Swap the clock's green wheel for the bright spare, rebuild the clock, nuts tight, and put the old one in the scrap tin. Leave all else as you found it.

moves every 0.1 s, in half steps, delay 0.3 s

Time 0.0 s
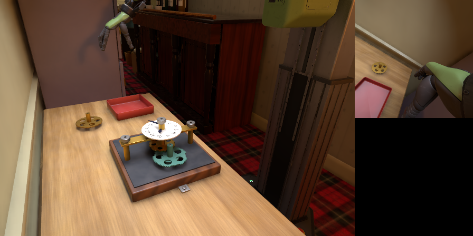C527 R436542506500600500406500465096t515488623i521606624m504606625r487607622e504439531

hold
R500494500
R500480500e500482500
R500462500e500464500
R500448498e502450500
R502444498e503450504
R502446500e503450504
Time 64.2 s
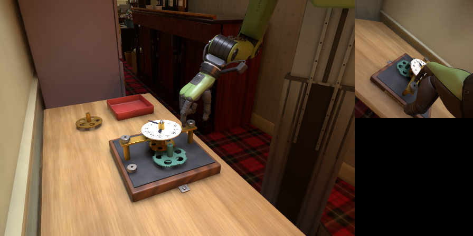C527 R512577408500600500416500445041t515508624i515585625m506544574r490540566e567535487

R491500493500502500500t500502500m500500501r500500501
hold
Rt500502500i500497500
Rt501517497i502482496m500500498r500501498
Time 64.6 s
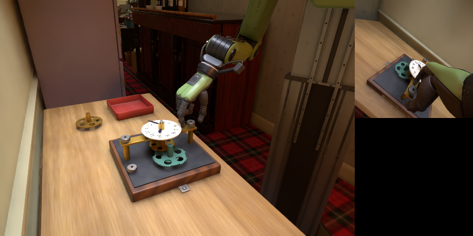C527 R509577405500600500415500447031t515515624i515578625m506544574r490540566e565536484

Rt500501500i500499500m500500499r500500499
R500500502t500499500
Ri498510502m500500501r500500501
R500498502r500500501
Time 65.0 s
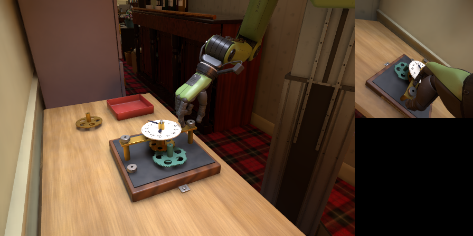C527 R509577405500600500415500447022t515520624i516571625m506544574r490540566e565536483

Ri500501500
hold
hold
Rt500504500i500496500
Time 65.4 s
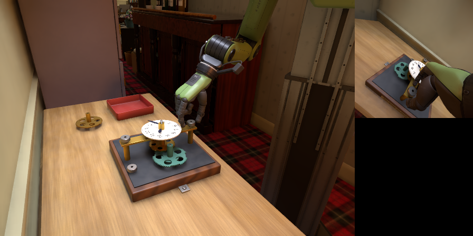C527 R509577405500600500415500447024t515520624i515574626m506544574r490540566e565536484

Ri500495500
Rt500504500
Rt500504500i500495500
Ri500495500
Rt500503500i500495500
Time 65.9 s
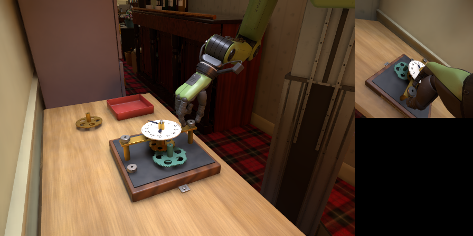C527 R509577406500600500415500447019t515523624i515570625m506544574r490540566e565536484

Rt500503500i500495500
Rt500503500i500495500
Rt500503501i500499500
Rt500499500i500497499
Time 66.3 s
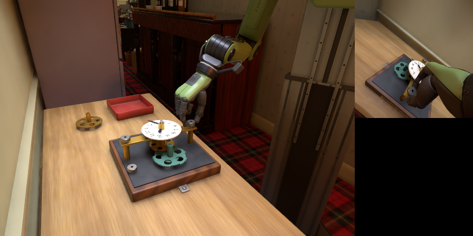C527 R509577406500600500415500447014t515526624i516565626m506544574r490540566e565536484

Rt500505499i501492498m500500499r500500499
Rt501510497i502487496m500500497r500500497
Rt501514496i502484495
Rm500500497r500500497
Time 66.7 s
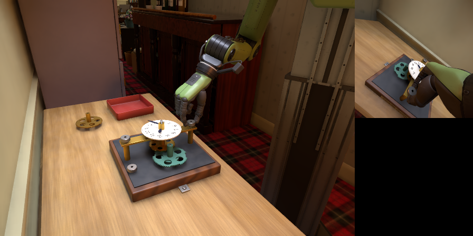C527 R509577405500600500415500447012t515527625i515564626m506544574r490540566e565536484

R500498500i502485495m500500497r500500497
R500488500500502500500m500500497
R500474500500504500500m500500497r500500497
R493464493500506500500m500500497r500500497
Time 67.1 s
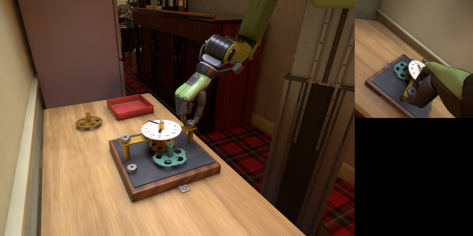C527 R509577405500600500415500447010t516529624i515563625m506544571r490540563e565536484

R484464484500508500500
R468474468500508500500m500500497r500501497
R451486453500506500500
R437492442500506500500m500500497
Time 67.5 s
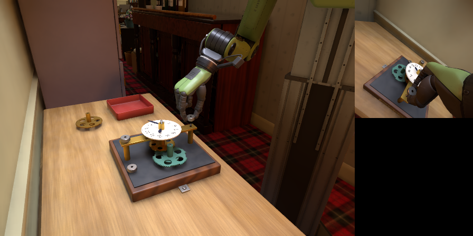C527 R508572405500600500413500450010t516528624i515562625m506544567r490540559e563536483

R428494434m500501498r500501499
R422494432500504500500
R422498432
R424508432500500500500m500500499r500501499
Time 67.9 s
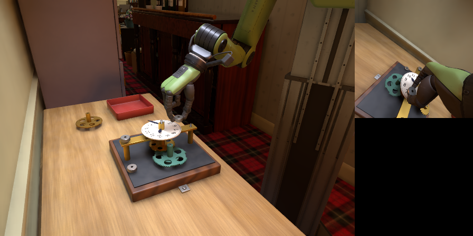C527 R497569395500600500411500454010t516528624i515562625m507544564r490541557e556540471

R424518432500498500500
R426530434500496502500
R429540439500494502500
R435546443500494502500
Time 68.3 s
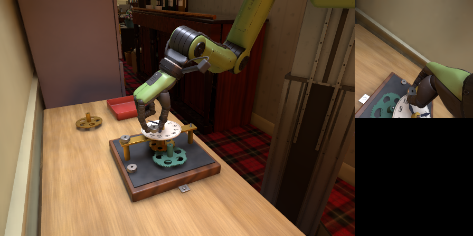C527 R481570380501600500411501455010t516528624i515562625m507545563r490542556e545540452

R438544446498494502500
R442542450
R446540453500496502500
R453540460500496502500
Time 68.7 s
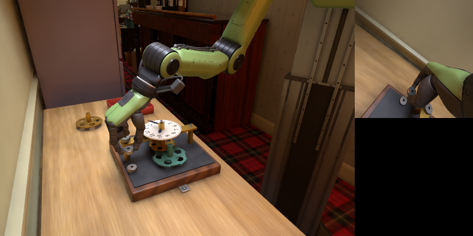C527 R467578367501600501412501452010t516528624i515562625m507545562r490543555e537536437

R464538469500496502500
R478542483500496502500
R489546493
R498546500500498500500
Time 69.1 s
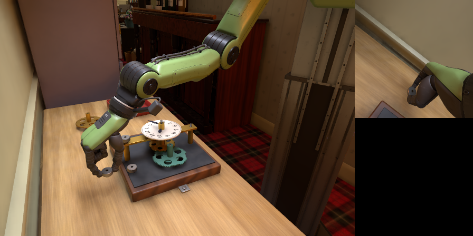C527 R457586358501600500414501449010t516528624i515562625m507545562r490543555e530529424

R500542500500498500500
R500534500
R500526500
R500514500
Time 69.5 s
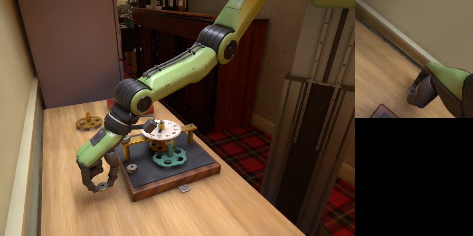C527 R455595356501600500415501447010t516528624i515562625m507545562r490543555e526525418

R500508500
R500504500
hold
R500500500500500502500
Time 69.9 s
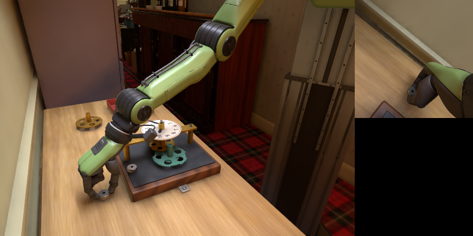C527 R455600356501600500415501447010t516528624i515562625m507545562r490543555e524522415

hold
hold
Rt500510498i502489497
Rt500503499i501496499
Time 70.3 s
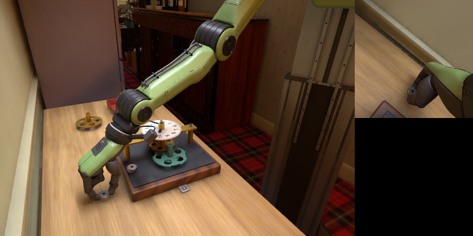C527 R455600356500600500416500446010t516528624i515562625m507545562r490543555e524522414

Rt500499500i500501500
Rt500498500i499502500
Rt500497500i499503500
Rt500496500i500504500
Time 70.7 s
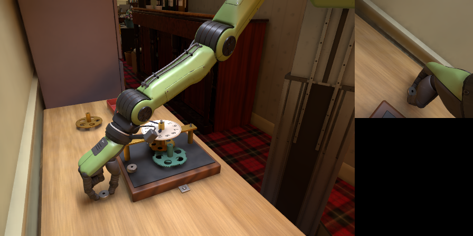C527 R454600356500600500416500446011t515527624i516563625m507545562r490543555e524522415

Rt500492500i500509500m500499505r500498505
Rt500495500m500499506r500499505
Rm500501507r500499505
Rm500500506r500499506
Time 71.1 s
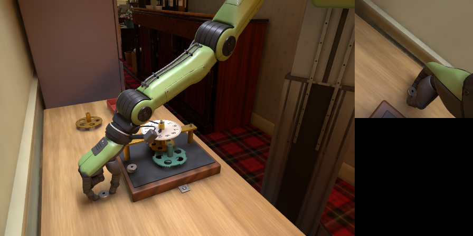C527 R454601356500600500416500446017t515524624i515566625m507545562r490543555e524522415

Ri500501500m500500505
Rm500499504r500499504
Rr500500502
hold
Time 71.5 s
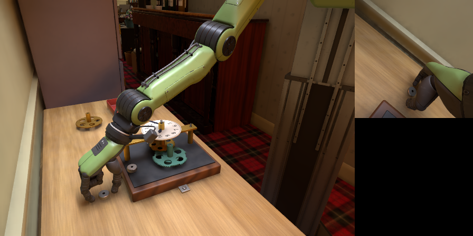C527 R454601356500600500416500446024t515520624i515573625m507544571r490541563e524522415

hold
R500494500t500503500i500497500
R502486500t501508499i501492499m500500499r500500499
R502476502500502500500t500501500i500499500m500500501r500500501
R501470504500504498500
R503462510498508498500r500500501
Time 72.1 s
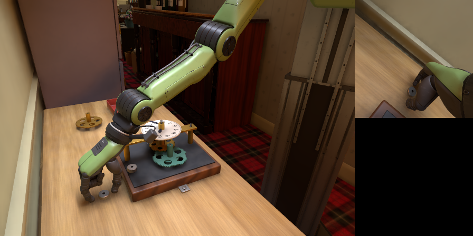C527 R454600356500600500416500446024t515520624i515574625m507544574r490540566e524522415

R507462521494514497500
R512460534490522497500
R516458546489528495500
R517458553487532494500
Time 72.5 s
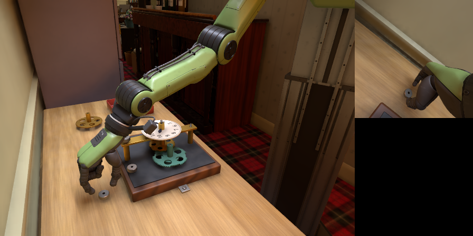C527 R455594357501600499414500449021t515522624i515572625m507543575r490540566e527526419

R519458553487532494500
R519458555486532496500
R519458553486532496500
R520460551486530496500
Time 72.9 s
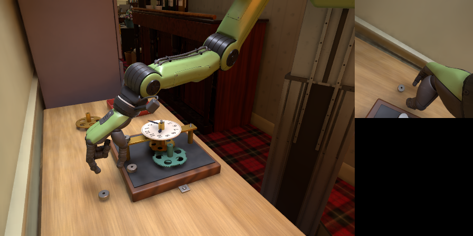C527 R458586365503600491406500466022t515521624i515572625m507544575r490540566e531532431

R518462547488528498500
R515472540490522499500
R512482532492518499500
R509502523494510499500
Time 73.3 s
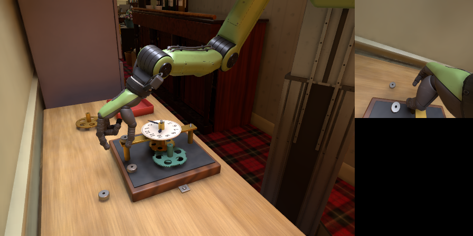C527 R462577376502598480401500488022t515521624i515572625m507544575r490540566e534536445

R504518515496504499500
R503528506498500500500
R502526502500498500500
R502518500
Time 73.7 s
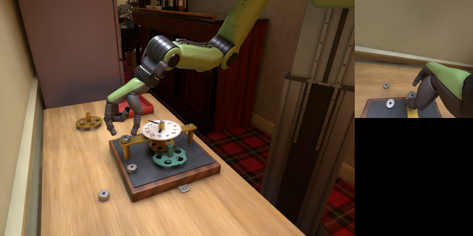C527 R464573383500597474400500501022t515521624i515572625m507544575r490540566e536536453

hold
hold
hold
R498500500t500499500
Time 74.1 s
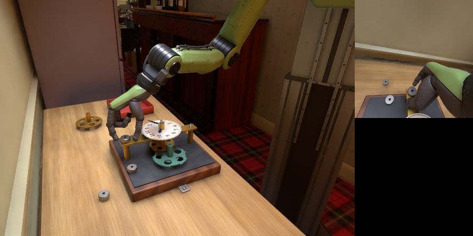C527 R465578384500596473400500500022t515521624i515572625m507544575r490540566e537537454

hold
R498500500
Rt500499501
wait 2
Rt500506500i500495500
hold
Rt500507500i500495500
Rt500506500i500494500
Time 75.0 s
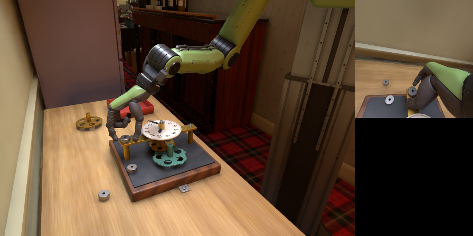C527 R464578384500596473400500500023t515520625i515572625m507544575r490540566e537537454

Rt500506500i500495500
Rt500506500i500494500
Rt500506499i500499499
Rt500509498i501491498m500500499r500500499
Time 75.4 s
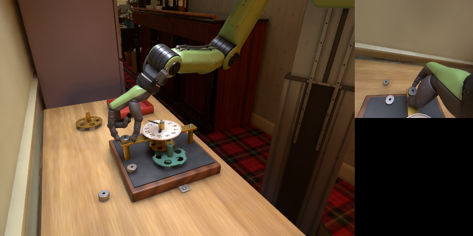C527 R465578384500596473400500500014t515526625i515567626m507543575r490540566e537537454

Rt502523492i504477492m500500497r500500497
Rt504535484i507465484
R498502500504496501500t504536483i507465482m500500497r500500497
R498500498512488502500t504536483i507465482m500500497r500500497
R499500496520480503500t503533486i506468485m500500497r500500497
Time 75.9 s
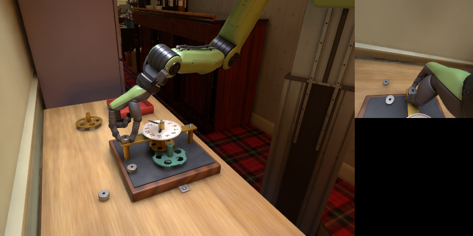C527 R465578384500596473400500500008t516530625i515564626m507544573r490540565e537537454

R499500496526472503500t502531487i506469486m500500497r500500497
R499500494528466504500t501525490i505475490m500500497r500500497
R499500494530460506500t500524491i504476491m500500497
R501500492529456508500t501526490i502475490m500500497r500501497
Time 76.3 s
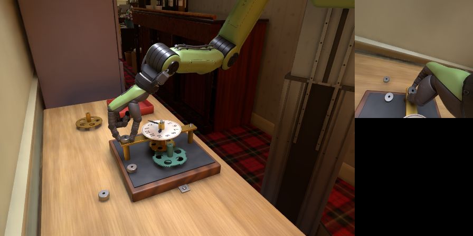C527 R464578384502598483401500490008t517531625i515563625m507544569r490540561e537537452

R501502492529454510500t506529488i498472487m500500497
R502502496525456511500t507533485i504468484m500500497
R502500498521460513500t507537483i507466483m500501498r500501499
R502502498517466510500t505538482i506464481
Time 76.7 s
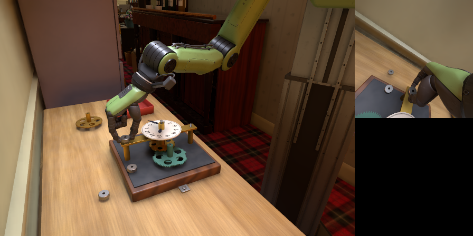C527 R465578383499600504407500462008t513530624i515563625m507544566r490541558e535536448

R502502498513474510500t503531487i505470486m500501499r500501499
R502502498507484507500r500501499
R500502498504492502500t502534485i507467484
R500502500t502537482i508464481
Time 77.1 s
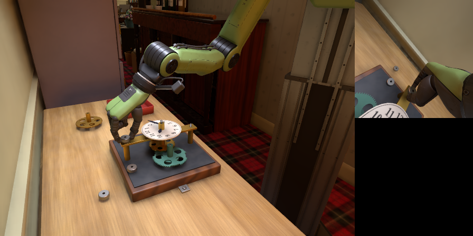C527 R465578383488598517421500439008t518531624i515563625m507545563r490542556e536537447

hold
hold
R508500487498496500500t500520493i503480493
R515498476498490500500t500499500i500499500
R515498476t502498500i500501500
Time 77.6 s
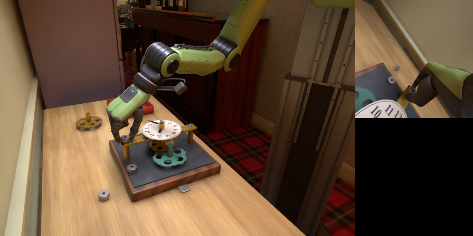C527 R465578383485597519424501435008t518531624i515563625m507545563r490543555e537537447

R508496485498500500500t504498500i500503500
R496498499493516495500t502495500i500506500m500500501r500500501
R489498509485530490500t499488500i500513500m500500502r500498505
R486500514481540488500t498482500i500519500m500498507r500497506
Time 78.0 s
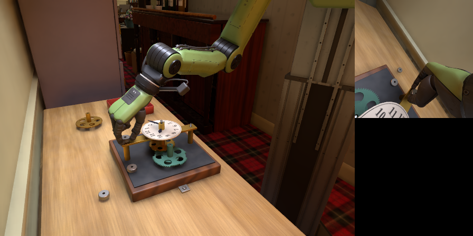C527 R467578380484597518427500432008t516530624i515562625m507545563r490543555e538538445

R488498515481542488500t498483500i500517500m499499508r500497507
R488498515481540490500t498489500m499499508r500499506
R488500513481538492500m499500505
R489502509489524495500m500500503
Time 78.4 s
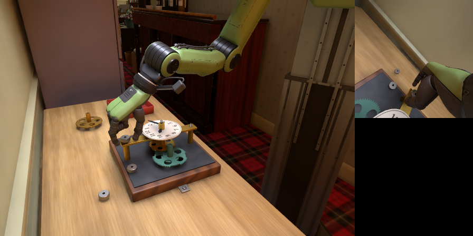C527 R465577381492599511416500446026t517519624i515575626m507544565r490541560e536537446

R492500503496510498500
R492498499r500500501
R494500499
R494500497
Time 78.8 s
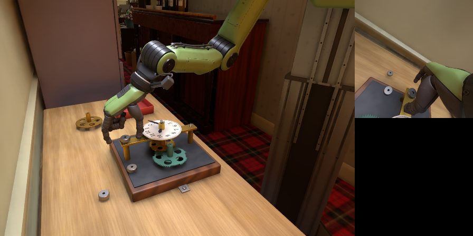C527 R463578383500600500405500468041t515508624i515585625m506543573r490540565e535536447

R494500499
R492500499
R492500497500502500500
R485498494
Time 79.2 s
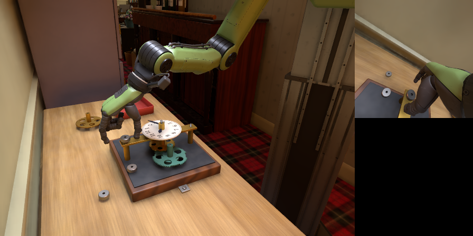C527 R462578383500600500405500469041t515508624i515585625m506543574r490540566e534536446

R476498495500504500500
R477500505500506500500
R478500515500508502500
R478500515500508502500t499507500
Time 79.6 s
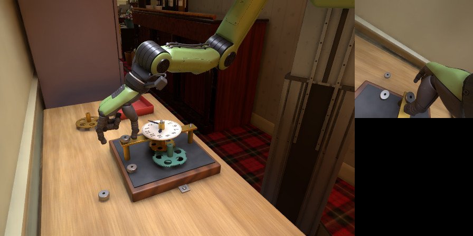C527 R460577382500600500405500470041t515508624i515585625m506543574r490540566e532535445

R477498509500506502500t499509500
R476498497t500510500
R482498486500500500500t502510501
R489498476500496500500t504510501
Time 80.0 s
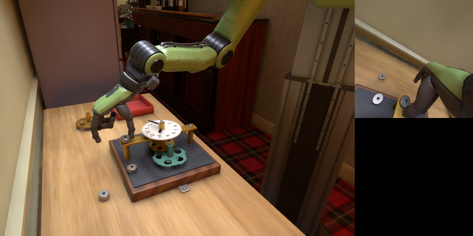C527 R456578384500600500403501475048t515502624i515585625m506543574r490540566e530534445

R498498471500492502500
R506498470498492502500t509505501
R514500472498492500500t513501501
R521502480500494500500t514496501
